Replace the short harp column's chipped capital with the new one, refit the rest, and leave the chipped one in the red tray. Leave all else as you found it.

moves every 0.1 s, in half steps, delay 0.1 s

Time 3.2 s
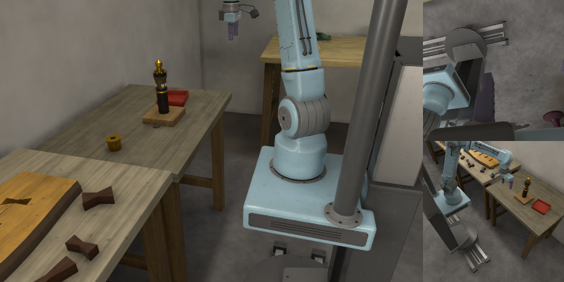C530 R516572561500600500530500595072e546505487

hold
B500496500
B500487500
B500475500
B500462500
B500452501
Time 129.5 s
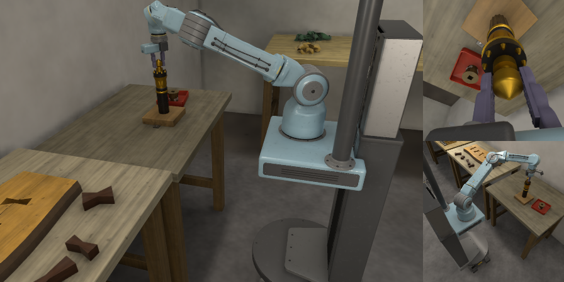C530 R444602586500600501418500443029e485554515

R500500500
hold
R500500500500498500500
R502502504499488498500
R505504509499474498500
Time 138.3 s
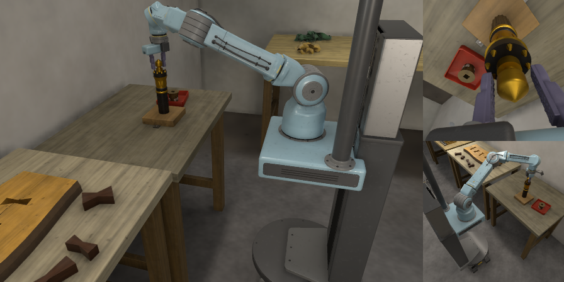C530 R445603587500600500427500432041e486554516

R488498511498400501500
R481500507500388500500
R480500501501384502500
R481500498499384503500
R481498494498382501500
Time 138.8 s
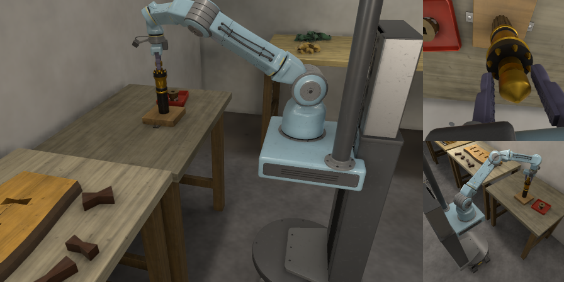C530 R441603589500600500518500402041e491547524

R481500489500384500500e512490519
R486500485500382500500e511488512
R489500483500384500500
R494498483500386500500
R498500479498384501500
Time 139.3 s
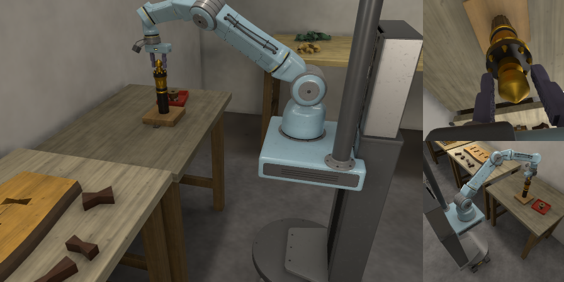C530 R437603585500600500596500473041e495542529

R503500479498382501500
R506500481500382500500
R510500484500384500500
R513500487500384500500
R517498489500386500500
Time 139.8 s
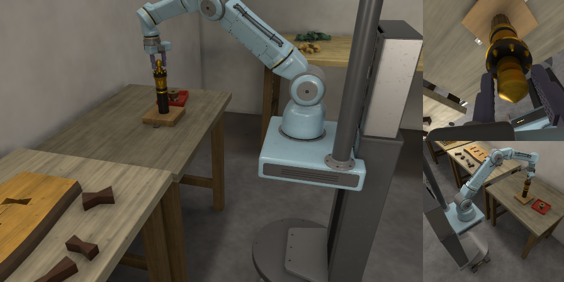C530 R438603580500600500566500575041e501535533

R518498491498390501500
R519500497498390501500
R521500501501388502500e527480518
R518500504501390502500e524484517
R517498507498390501500
